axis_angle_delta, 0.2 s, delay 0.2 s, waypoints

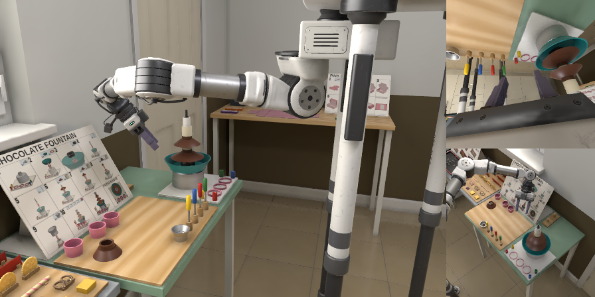R 714 -119 224, -54 -28 -79, 46 -89 0, 54. Base. Camera 176 947 562, 26 -92 -29, -96 -27 0

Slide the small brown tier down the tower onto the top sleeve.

position: 0.3 4.9 -1.8; rotation: -0.40 0.89 0.23 1.1
base: 0.0 0.0 0.0
